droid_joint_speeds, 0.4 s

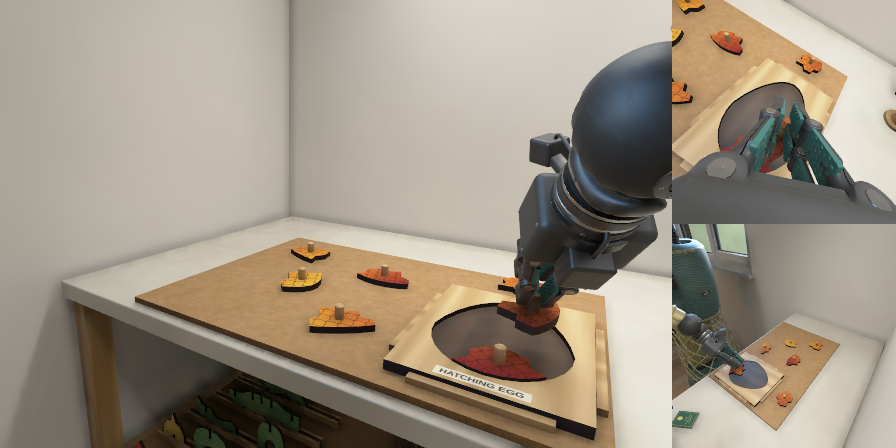R joints 142 43 16 124 27 22 104, 755 -274 106, 70 23 -68, 30 -95 -1, 10. Torso joints 574. Camera 287 -280 256, 86 45 -23, 47 -88 3

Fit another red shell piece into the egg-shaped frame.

[-0.11, 0.11, 0.01, -0.05, -0.12, 0.00, -0.05, 1.00, 0.000]
